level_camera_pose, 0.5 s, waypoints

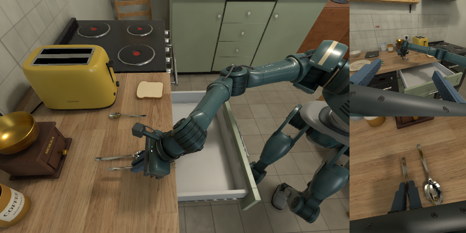R -99 491 212, -66 75 -3, -5 0 100, 7. L 519 250 110, -96 9 27, 29 25 92, 110. Camera 697, 2 78 63, 100 -2 0
R475623303434575497495500600007 L630563278404509527529525592110

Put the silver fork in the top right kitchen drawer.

R517623321434575496495500600000 L630562278
